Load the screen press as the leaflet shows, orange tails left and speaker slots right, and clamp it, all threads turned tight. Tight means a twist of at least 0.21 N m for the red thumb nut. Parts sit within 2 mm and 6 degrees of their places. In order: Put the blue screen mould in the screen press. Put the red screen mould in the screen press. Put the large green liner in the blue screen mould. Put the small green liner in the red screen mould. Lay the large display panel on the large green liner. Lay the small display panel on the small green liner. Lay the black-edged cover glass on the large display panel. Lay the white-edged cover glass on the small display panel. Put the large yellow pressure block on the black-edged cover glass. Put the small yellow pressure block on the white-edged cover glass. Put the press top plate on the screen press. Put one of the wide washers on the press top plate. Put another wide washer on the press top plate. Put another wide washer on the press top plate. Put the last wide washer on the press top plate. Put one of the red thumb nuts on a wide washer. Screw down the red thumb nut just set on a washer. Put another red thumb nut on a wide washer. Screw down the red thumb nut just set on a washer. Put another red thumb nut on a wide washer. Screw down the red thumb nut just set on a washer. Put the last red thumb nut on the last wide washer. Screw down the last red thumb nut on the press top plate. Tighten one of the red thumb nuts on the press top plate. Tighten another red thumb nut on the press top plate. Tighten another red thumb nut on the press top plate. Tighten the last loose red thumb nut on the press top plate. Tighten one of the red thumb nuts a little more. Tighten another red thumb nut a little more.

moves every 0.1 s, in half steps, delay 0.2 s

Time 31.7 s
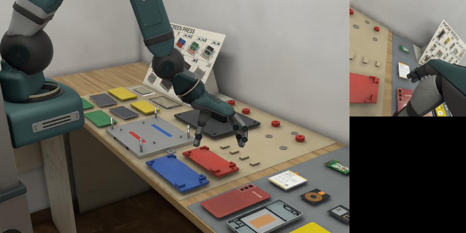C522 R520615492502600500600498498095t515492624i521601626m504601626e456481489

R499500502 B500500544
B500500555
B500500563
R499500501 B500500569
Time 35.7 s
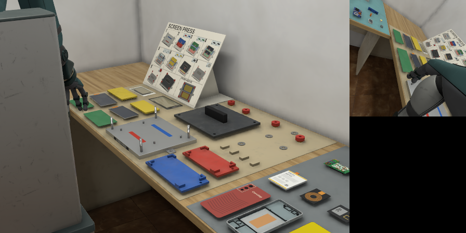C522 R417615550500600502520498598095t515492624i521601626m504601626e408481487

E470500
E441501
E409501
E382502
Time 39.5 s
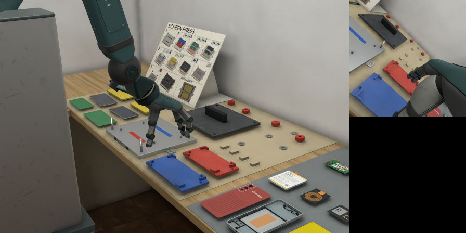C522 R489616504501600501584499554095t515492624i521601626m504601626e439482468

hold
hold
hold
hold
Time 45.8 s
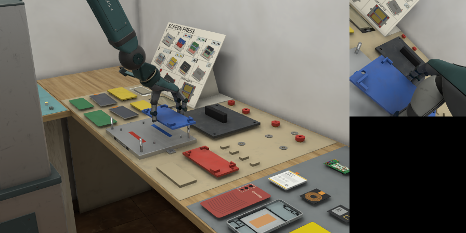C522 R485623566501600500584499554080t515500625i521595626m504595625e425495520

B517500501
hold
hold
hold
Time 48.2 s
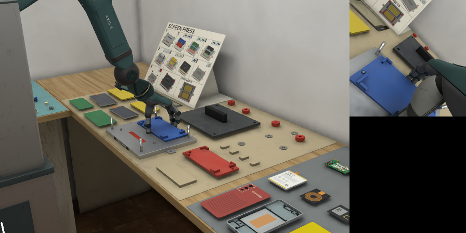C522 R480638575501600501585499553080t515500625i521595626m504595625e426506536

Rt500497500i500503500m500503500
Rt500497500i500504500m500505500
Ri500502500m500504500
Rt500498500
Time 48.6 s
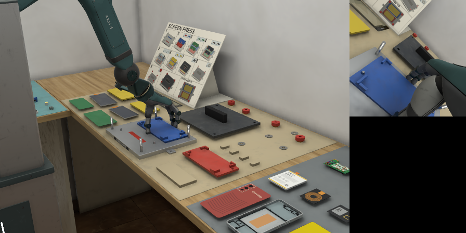C522 R480638575501600501585499553085t515498625i521597626m504596625e426506536

Rm500502500
R500496500
R500480500
R500458500i500499500
R500442500t500504500i500498500m500498500
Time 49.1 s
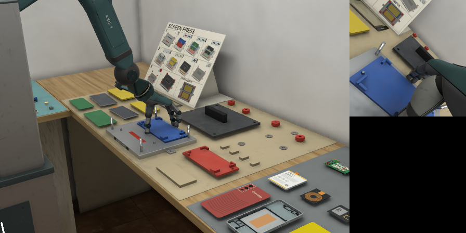C522 R480637575501600501585499553090t515495625i521599626m504600625e425506536

R500436500t500502500m500496500
R504452498t500503500m500498500
R509472496500502500500t500499500i500501500
Rt500503500i500498500m500499500
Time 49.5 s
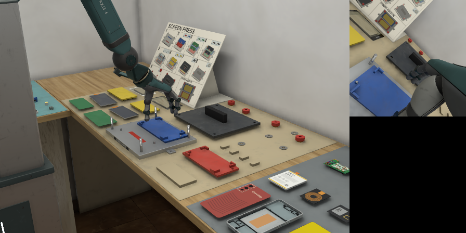C522 R480625575501600501585499553085t515498625i521597626m504598625e420498533

Rt500499500i500501500m500499500
Rt500503500i500499500m500498500
Rt500498499m500499500
hold
Rt500498500 B494500500
R500498500 B482500500
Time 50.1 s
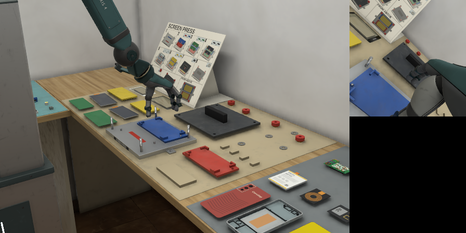C522 R481623574501600501585499553082t515499625i521596626m504596625e419496531

B469500500
Ri500501500 B458500500
B449500500
B442500500
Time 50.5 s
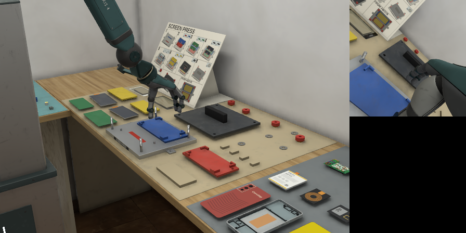C522 R485623568501600501585499553084t515497625i521596626m504596625e423496525

R501500498 B438500499
B437500499
B439500500
B443500500
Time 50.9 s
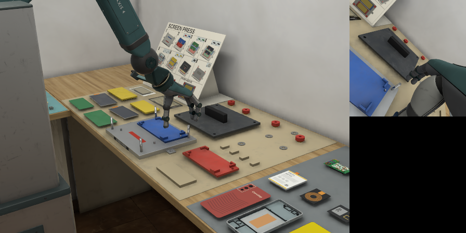C522 R498623547501600501585499553084t515497625i521597626m504596625e436496504

B450500500
B459500500
B470500500
B482500500
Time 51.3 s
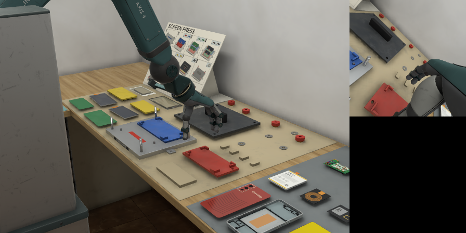C522 R512623526501600501585499553084t515497625i521597626m504596625e449496483

hold
hold
hold
hold
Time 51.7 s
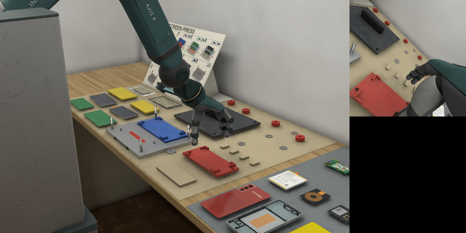C522 R516623519501600501585499552084t515497625i521597626m504596625e454496476

hold
hold
R499526502
R500550500
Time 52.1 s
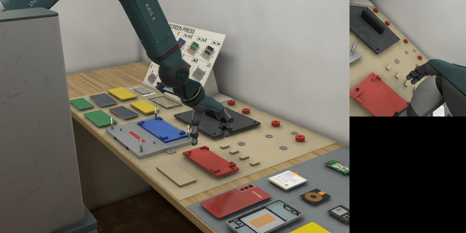C522 R516623519501600501585499553084t515497625i521597626m504596625e454496476

R500564500
R500564500
R497552501
R498536499
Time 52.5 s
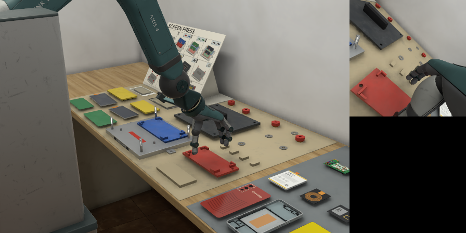C522 R516632519501600501585499553084t515497625i521597626m504596625e458502479

R500518500
R500506500
hold
Rt500504500i500497500m500495500
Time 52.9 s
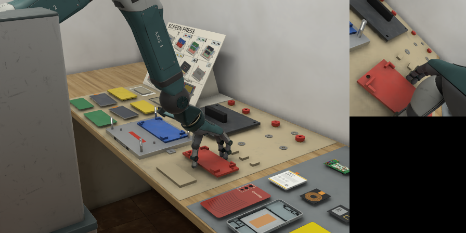C522 R516641519501600501585499553084t515497625i521597626m504596625e461508481

hold
Rt500504500i500497500m500495500
Rt500503499i500497499m500495500
Rt500503500i500497500m500495500
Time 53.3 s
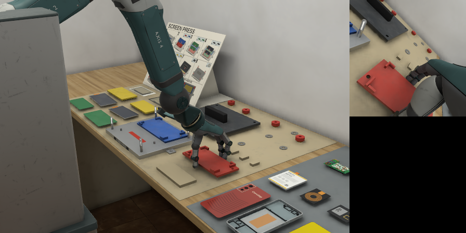C522 R516641519501600501585499553077t515501625i521594626m504592625e461508481

Rt500504500i500496500m500499500
Rt500501500i500495500m500501500
hold
Rt500503500i500499500m500498500
Rt500509501i500498501m500497500
Rt500513501i500495501m500496500
Ri500494500
Rm500496500
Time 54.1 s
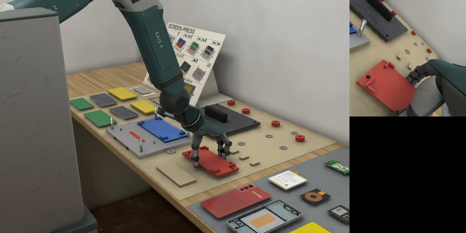C522 R516641519501600501585499553071t515504625i521590626m504590625e461508481

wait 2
R500482500t501511500
R500460500
R495434497
R485418490
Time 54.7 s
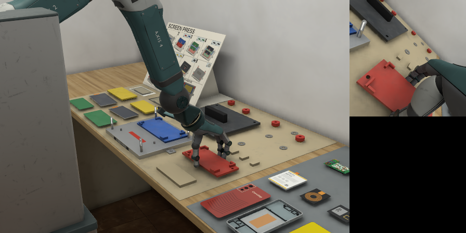C522 R516639519501600501585499553070t515505625i521589625m504590625e461507481

R459434474
R431464459
R426486456
R436496462
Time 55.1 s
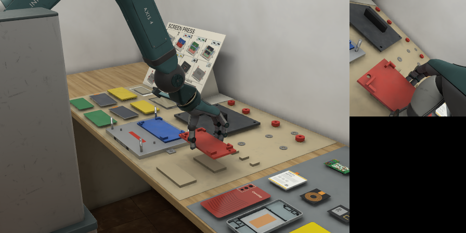C522 R512625516501600501585498553070t516505625i521589625m504590626e453495476

R454500471
R470500481
R485500490
hold
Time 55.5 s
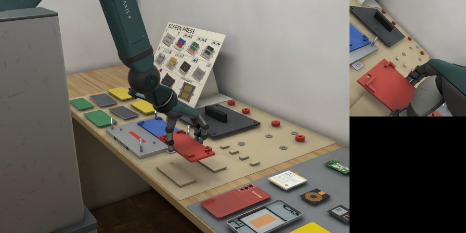C522 R498623508501600501585498553070t516505625i521589625m504590626e447489472

hold
hold
B503500500
B511500500
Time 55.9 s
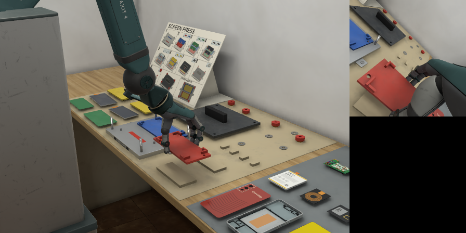C522 R496623507501600501585499553070t516505625i521589625m504590626e447488472

B523500500
B535500500
B545500500
B554500500
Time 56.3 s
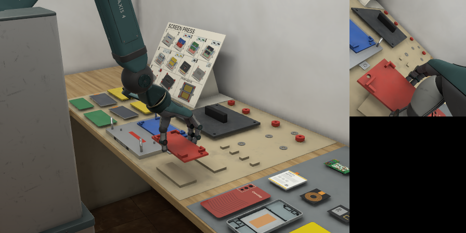C522 R494623511501600501585499553070t516505625i521589625m504590626e444488476

B560500500
B563500500
B564500500
Rt499510500 B563500500
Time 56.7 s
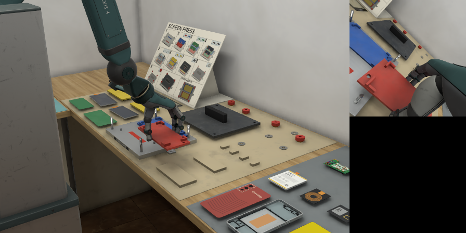C522 R482623530501600501585499553070t516505625i521589625m504590626e432488495

B559500500
B552500500
B544500500
B534500500
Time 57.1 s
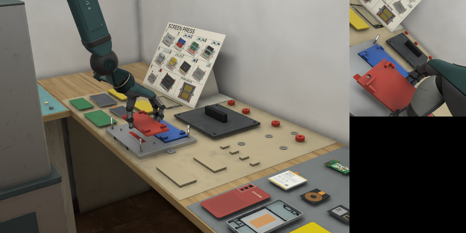C522 R467623554501600501585499553070t515505625i521589625m504590626e418488518

B523500500
B511500500
hold
hold
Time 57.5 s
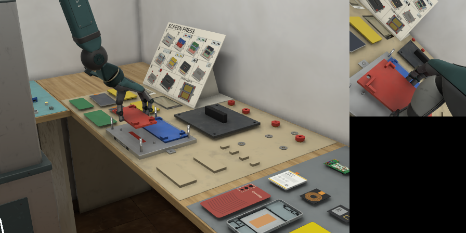C522 R459623567501600501585499553070t515505625i521589625m504590626e410488532

hold
hold
R504516493
R509534486498500499500
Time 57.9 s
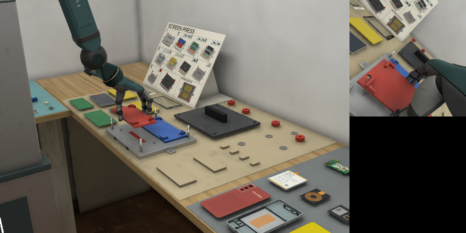C522 R459623567501600501585499553070t515505625i521589625m504590626e410488532

R510544485497500501500
R511544486497500501500t501510500
R507538488498500499500
R504530493
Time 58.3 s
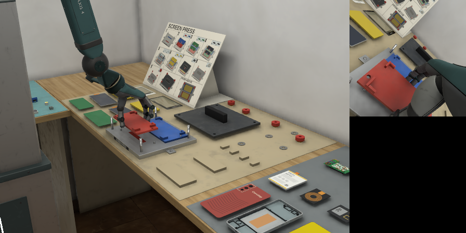C522 R460629565501600499585499552070t515505625i521589625m504590626e414493534

R499524497
R500518500
R500510500
hold
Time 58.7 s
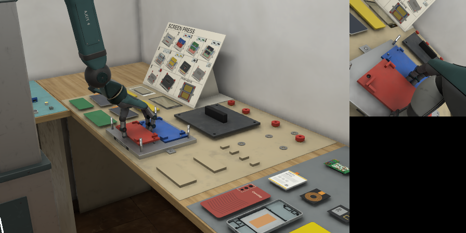C522 R461637564502600498585499552070t515505625i521589625m504590626e419499536

hold
R500504500t500505500i500497500m500498500
Rt500501500i500501500m500501500
Rt500498500i500503500m500503500
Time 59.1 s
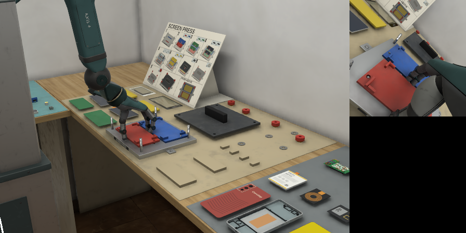C522 R461638563502600499585499552070t515504625i521589625m504589625e420500536

Rt500497500i500504500m500504500
hold
hold
R502502501t500501500i500504499m500504500
